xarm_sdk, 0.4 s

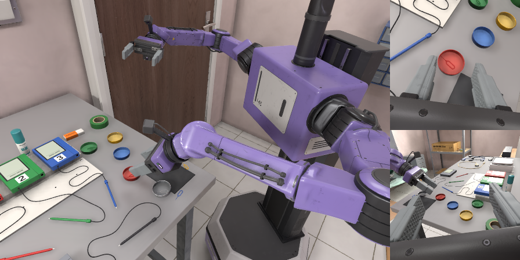R 506 -262 214, 49 87 -7, 87 -48 12, 94. L 566 88 57, 58 -49 -65, -61 -79 5, 52. Camera 607 590 534, -28 -75 -59, -95 32 5
right.set_servo_cartesian([506.5, -261.9, 213.5, 120.5, -82.2, 120.6])
right.set_gripper_position(850)
left.set_servo_cartesian([566.4, 87.6, 57.2, 175.6, -49.4, -34.6])
left.set_gripper_position(469)

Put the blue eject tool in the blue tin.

right.set_servo_cartesian([506.6, -261.9, 213.5, 120.6, -82.2, 120.4])
left.set_servo_cartesian([500.0, 161.1, 44.7, 181.3, -46.6, -45.7])
